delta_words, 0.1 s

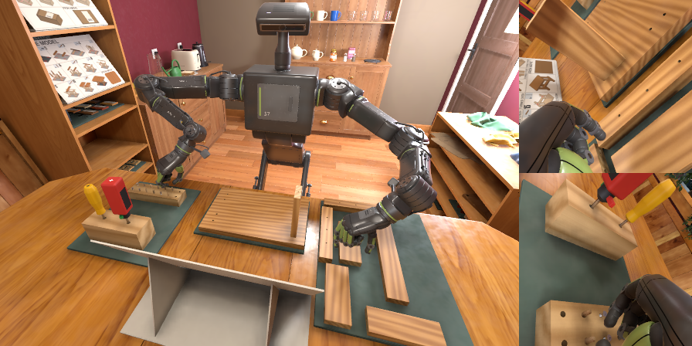R -335 557 751, -19 98 4, -73 -11 -68, 5, tips 17 32 106, 18 62 107, 6 43 74, -10 40 66, -21 39 59. L 256 557 466, -4 99 -16, 97 0 -24, 46, tips 15 -5 125, 15 -88 125, 6 -44 74, -10 -40 66, -22 -40 59. Base. Camera 1397, 0 56 83, 100 0 0

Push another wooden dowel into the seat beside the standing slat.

R down 3 close 1t500500500i500500500m500500500r499500500l500500500 L right 0i500501500m500500499r500500500l501500500 B500500500
